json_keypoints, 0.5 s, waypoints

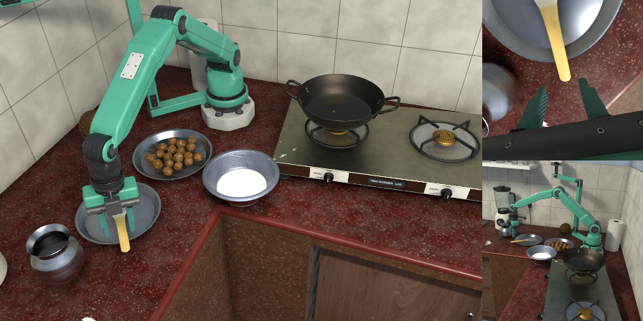R 420 -432 91, 7 -7 -100, 7 100 -7, 46. Camera 1169 -407 867, -71 27 -65, 39 92 -5
{"arm": {"points": [411.7, -423.6, 210.8, 417.6, -464.7, 93.5, 422.2, -399.4, 89.2]}}

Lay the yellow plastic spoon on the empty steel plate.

{"arm": {"points": [411.7, -423.8, 246.5, 417.9, -464.6, 129.2, 421.8, -399.3, 125.0]}}
